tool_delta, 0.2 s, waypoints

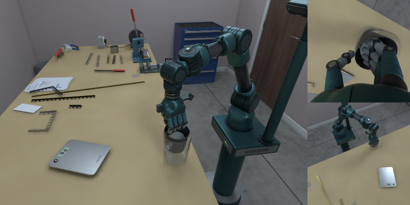R 70 534 666, 0 100 0, 53 0 -85, 18, tips 0 -21 144, 35 23 147, 12 16 146, -12 16 146, -35 21 147. Camera 681, 0 53 85, 100 1 0

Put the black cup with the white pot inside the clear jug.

R500502515500500500483t500505499i500497499m500499500r500499500l500498499
